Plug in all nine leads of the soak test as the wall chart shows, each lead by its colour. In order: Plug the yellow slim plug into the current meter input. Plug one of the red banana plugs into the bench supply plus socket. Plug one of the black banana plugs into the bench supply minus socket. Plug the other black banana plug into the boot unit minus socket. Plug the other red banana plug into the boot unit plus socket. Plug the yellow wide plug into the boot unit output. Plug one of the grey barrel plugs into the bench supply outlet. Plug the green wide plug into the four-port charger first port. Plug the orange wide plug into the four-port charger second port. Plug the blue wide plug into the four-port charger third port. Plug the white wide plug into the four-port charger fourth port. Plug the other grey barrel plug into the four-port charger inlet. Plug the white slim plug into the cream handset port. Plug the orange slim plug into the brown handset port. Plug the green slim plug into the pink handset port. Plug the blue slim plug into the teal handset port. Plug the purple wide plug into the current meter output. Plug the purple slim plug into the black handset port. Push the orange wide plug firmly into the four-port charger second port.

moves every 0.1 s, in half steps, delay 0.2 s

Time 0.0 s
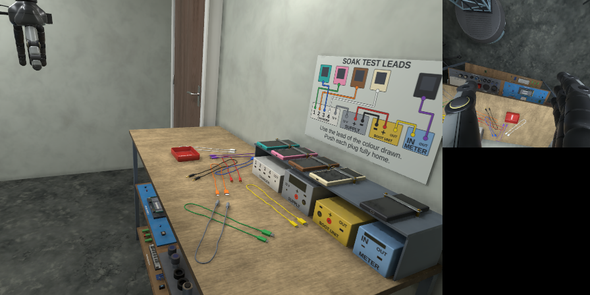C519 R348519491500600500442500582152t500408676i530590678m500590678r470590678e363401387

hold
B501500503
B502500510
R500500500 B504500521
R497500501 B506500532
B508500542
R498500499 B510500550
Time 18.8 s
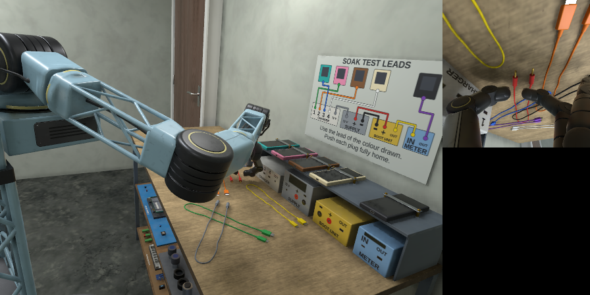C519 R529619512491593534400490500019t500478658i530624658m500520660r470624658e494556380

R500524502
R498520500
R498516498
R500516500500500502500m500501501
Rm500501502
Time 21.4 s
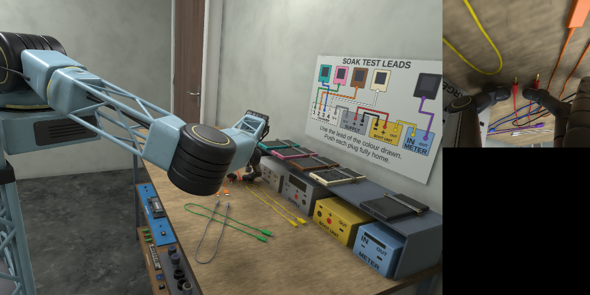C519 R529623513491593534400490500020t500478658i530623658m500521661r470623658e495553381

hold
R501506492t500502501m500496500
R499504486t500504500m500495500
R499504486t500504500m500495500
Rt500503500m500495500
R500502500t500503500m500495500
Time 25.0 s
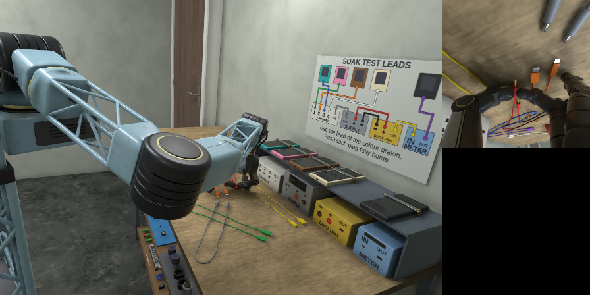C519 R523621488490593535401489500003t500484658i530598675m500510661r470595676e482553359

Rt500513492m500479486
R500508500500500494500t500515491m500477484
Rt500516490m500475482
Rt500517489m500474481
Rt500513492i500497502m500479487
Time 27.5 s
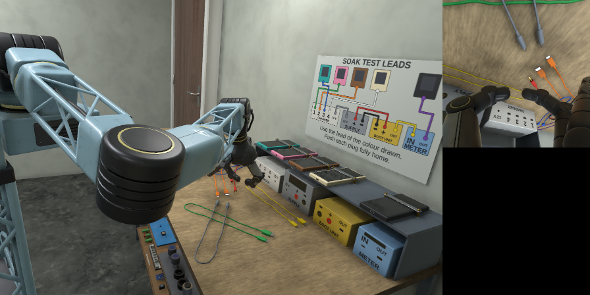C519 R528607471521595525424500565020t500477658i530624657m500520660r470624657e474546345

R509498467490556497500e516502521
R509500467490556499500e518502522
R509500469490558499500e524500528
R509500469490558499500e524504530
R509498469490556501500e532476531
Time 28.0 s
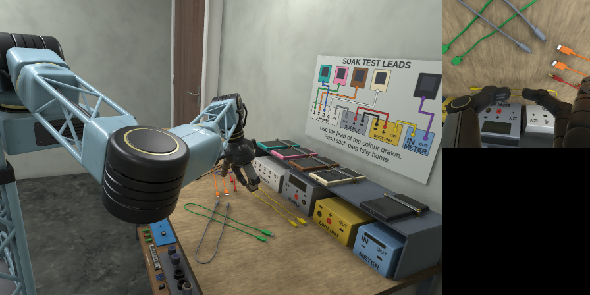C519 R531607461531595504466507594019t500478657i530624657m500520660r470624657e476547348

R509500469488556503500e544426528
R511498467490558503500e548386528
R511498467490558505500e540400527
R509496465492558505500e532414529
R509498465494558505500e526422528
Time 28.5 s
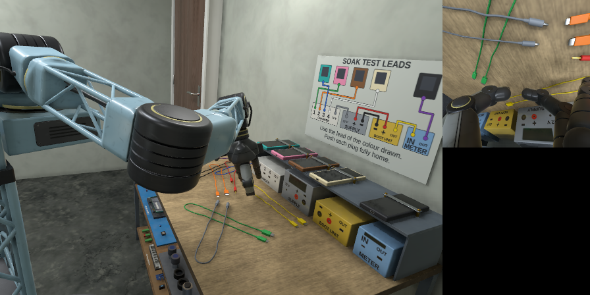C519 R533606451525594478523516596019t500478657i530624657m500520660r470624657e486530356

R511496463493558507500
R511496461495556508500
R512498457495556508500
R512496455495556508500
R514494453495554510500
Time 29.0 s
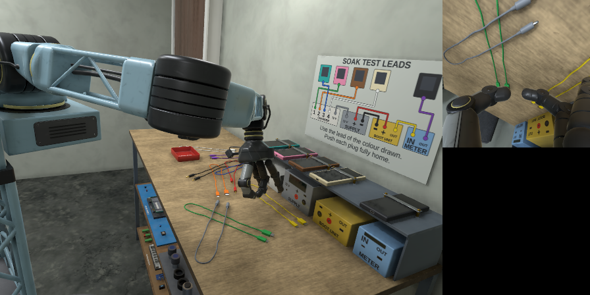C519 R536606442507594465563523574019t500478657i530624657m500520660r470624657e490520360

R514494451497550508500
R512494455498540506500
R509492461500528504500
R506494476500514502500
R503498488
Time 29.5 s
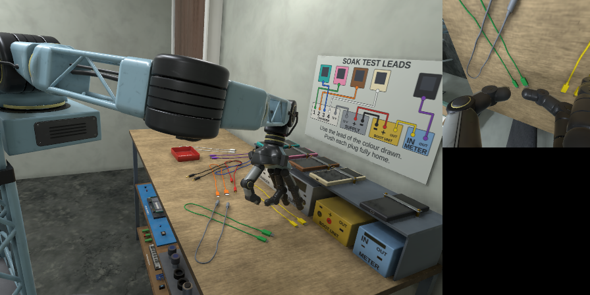C519 R539604429483592465589530535019t500478657i530624657m500520660r470624657e488519357

R500500498498502500500
hold
R500498500500500500500
Re511418519
Re511420519
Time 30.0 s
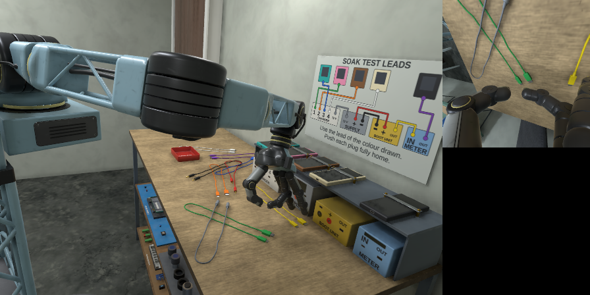C519 R539604427480592466590531531019t500478657i530624657m500520660r470624657e488519357

R500500502
hold
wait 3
R504512494
R509526489
R511534489
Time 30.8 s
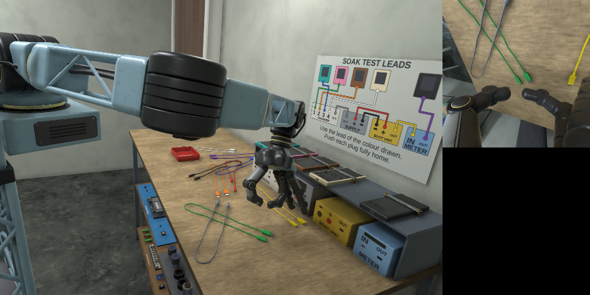C519 R539604427481592466590531531019t500478657i530624657m500520660r470624657e488519357

R509534491
R504530494
R502528496
R500520500
R498516500
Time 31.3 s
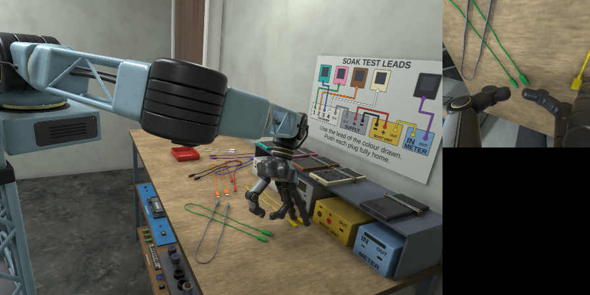C519 R541612424480592466590531531019t500478657i530625657m500520660r470624657e488521357

R492508497i500502498e511444511
R486506495
R479504490498498504500i500501499
R467504485
R458500478e482498474
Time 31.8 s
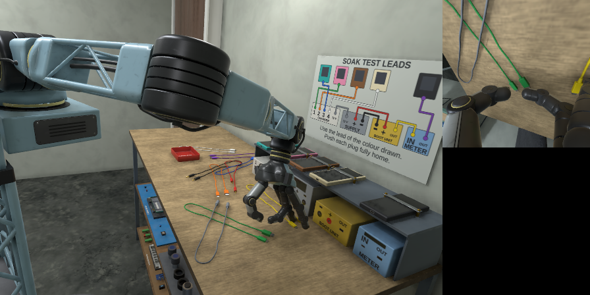C519 R539615423482592466590529531019t500478658i530629653m500520660r470624657e488514357

R452500478i500497502
R448502478i500497503
R446500478i500497503e479496468
R453500480i500497502e480502476
R465500483e485500483
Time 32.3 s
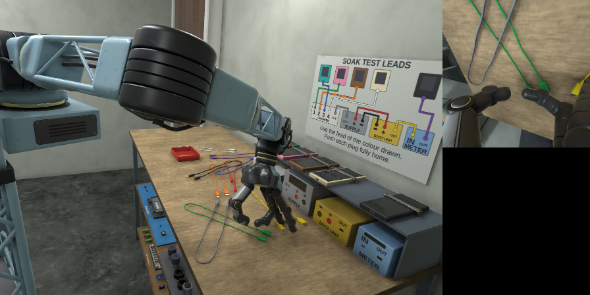C519 R529615418482593466590529532019t500478658i530628654m500520660r470624657e483512350

R483486491i500497502e493490491
R498472500498502506500i500496503e502484502
R519460514498506504500i500500499e516482521
R534456529498510504500i500504496e527484534
R549470544500516502500i500508493e536494545
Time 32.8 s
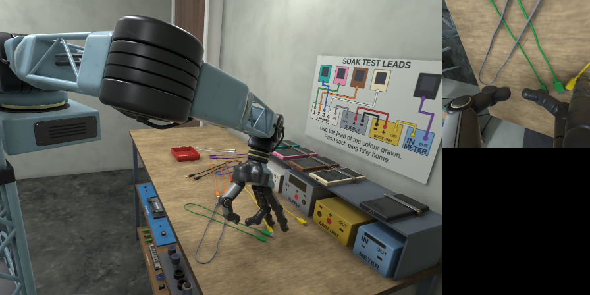C519 R524610417481592466590530530019t500478658i530619662m500520660r470624657e480510347

R558486551500518500500e544508556
R556498549500516500500i500505496e542516556
R547500542500512500500e534514549
R536498529500508500500e523510534
R524498522
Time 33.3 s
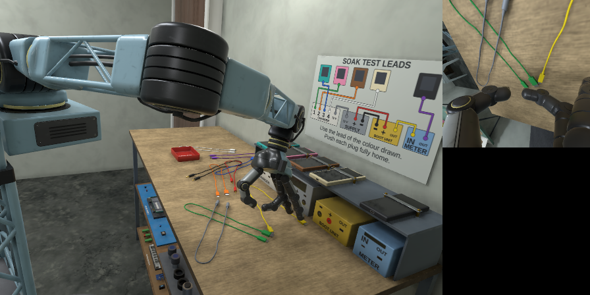C519 R536606428475592469593532518019t500478658i530625657m500520660r470624657e488510357

R513500513500502498500
R504504506
hold
hold
hold
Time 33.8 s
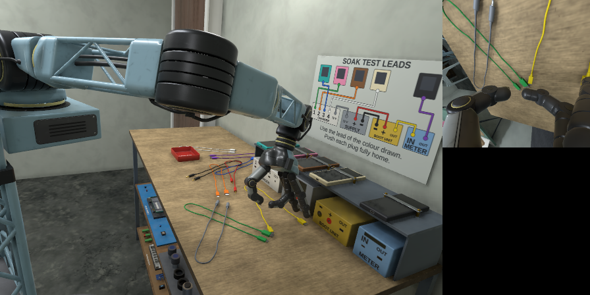C519 R541606432474592470594531515019t500478658i530624657m500520660r470624657e492512363

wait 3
R510508505
R519516510
R523524512
R517528509e513522519
R510528505e509522515
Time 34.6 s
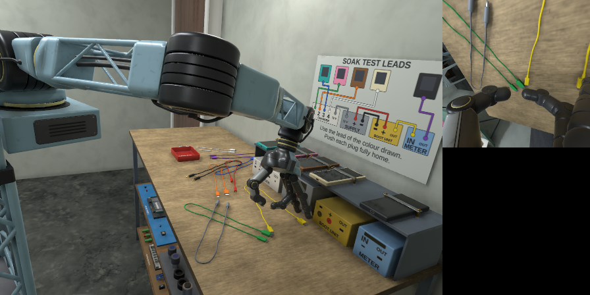C519 R543608433474592470594531516019t500478658i530624657m500520660r470624657e493512365

R506526502e504520506
R502520500
R498514500
R496510496
R493508489
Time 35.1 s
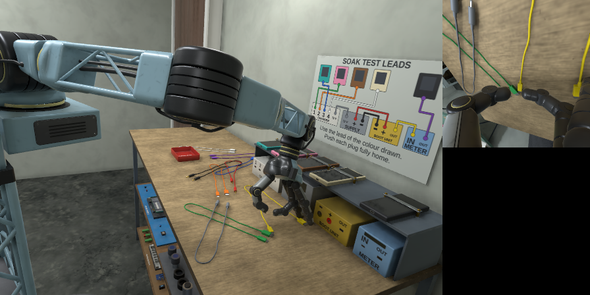C519 R545614434475592470594531515019t500478658i530625657m500520660r470624657e494517368

R492506479i500499500
R490504471498502504500i500499501
R489502463498504504500i500496503e486502477
R488502455498506504500i500496504e484502471
R486502447498508504500i500494505e479498466
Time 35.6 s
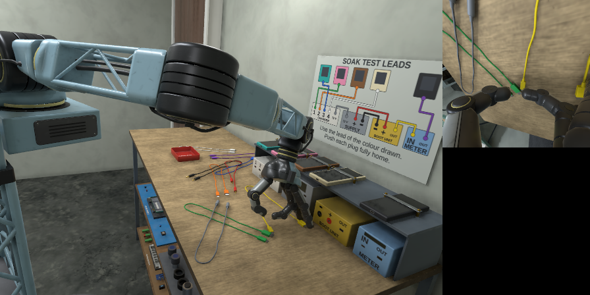C519 R544615429476593471594529515019t500478658i530628653m500520660r470624657e491516362

R485502439498508504500i500496504e477496462
R483502432498510504500i500495505e471496460
R482502426498512504500i500495505e468498455
R480502426498514504500i500493506e466498455
R480502424500514504500i500493506e464500455
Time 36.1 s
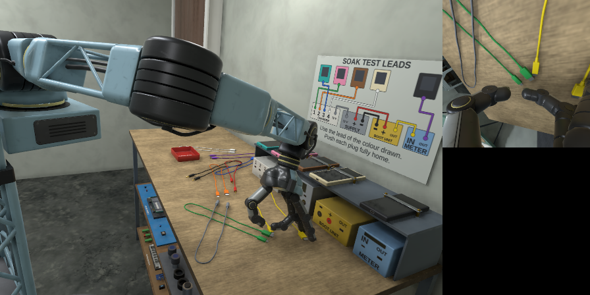C519 R540615413474593472595529508019t500478658i530627654m500520660r470624657e484515351

R480502424500514506500i500493506e463500457
R480504424498514506500i500494505e465500461
R480504424498514506500e465498463
R480504422498514506500i500494505
R480504424498512506500i500494505e466492469
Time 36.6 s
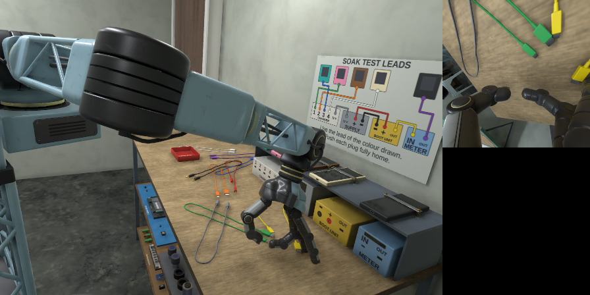C519 R535614394471593476596529498019t500478658i530625657m500520660r470624657e472514339

R482504430498510506500i500494506e470494473
R485504443e481480484
R490500455498504506500i500494506e498462500
R496490480i500496504e507464509
R498476498i500492506e507474509
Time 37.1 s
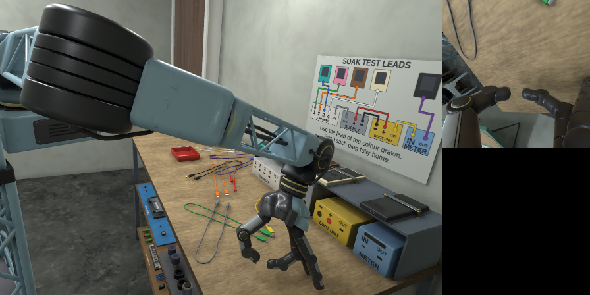C519 R532614379470593478595529492019t500478658i530624657m500520660r470624657e465508332

R501466508i500493506e511482511
R503466510i500504497e509486509
R503476508i500507494
hold
Ri500505496
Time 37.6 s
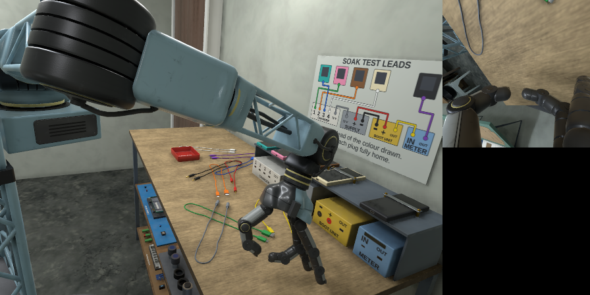C519 R532608379468592477595531491019t500478658i530620661m500520660r470624657e465504333

R500498500
Ri500503497
hold
R500500504
R502500520
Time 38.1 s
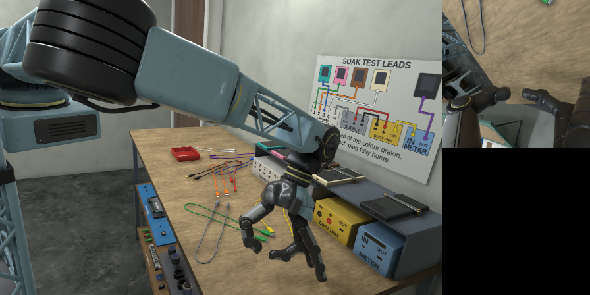C519 R532607379468592477595531491019t500478658i530624657m500520660r470624657e466503333

R503498542
R504496569e532502529
R505496585e541508537
R507496591e541508539
R505498585e539506539
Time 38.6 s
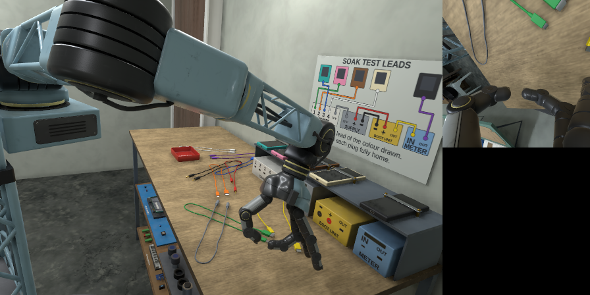C519 R533606390468592477595531491019t500478658i530625657m500520660r470624657e470503337

R504506571e533512535
R504518554e528520528
R502532530e519528518
R499536510
R498532500
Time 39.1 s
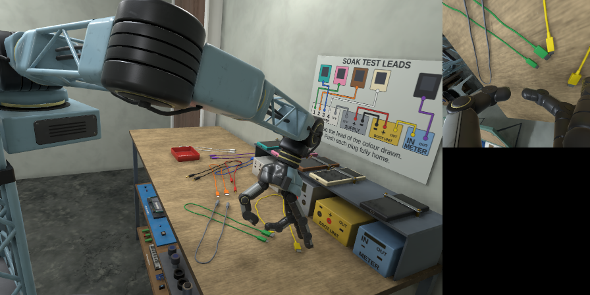C519 R534609408467592477595531491019t500478658i530625657m500520660r470624657e479506346

R498524500
R496512496
R489508487
R484506479e485508483
R476504472i500497503
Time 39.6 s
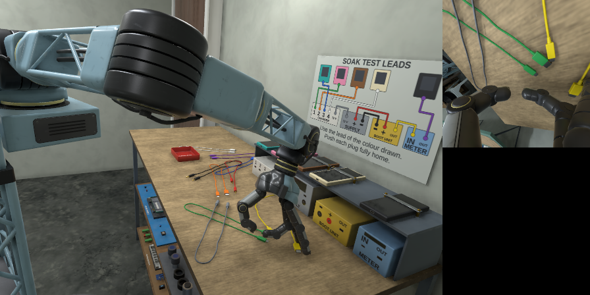C519 R534614408469592477595530491019t500478658i530626655m500520660r470624657e480509347

R467502463i500495504
R461500457i500494506e470492469
R456502450i500493506e465496465
R456502448i500494506e463494465
R462502455i500493506e464492469
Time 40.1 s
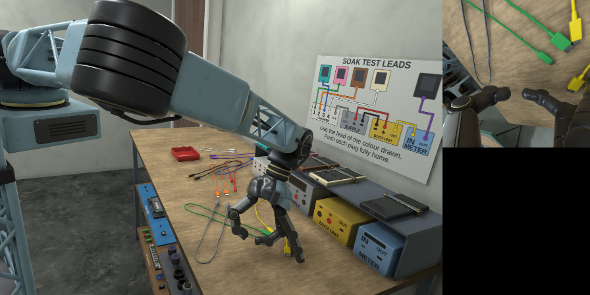C519 R526615400470593477595529492019t500478658i530628654m500520660r470624657e473508340

R469500465i500493507e474496478
R483488485e489494491
R496474498i500493506e504486504
R505468506i500497502e505482506
R505466506i500503497e507482509
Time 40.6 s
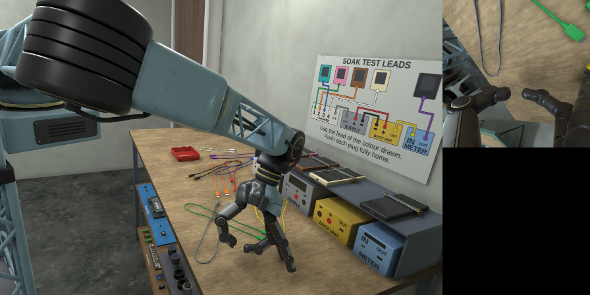C519 R519612392469592478595530491019t500478658i530621660m500520660r470624657e465505332

R504474504i500505496e505486506
hold
R500498500
hold
hold
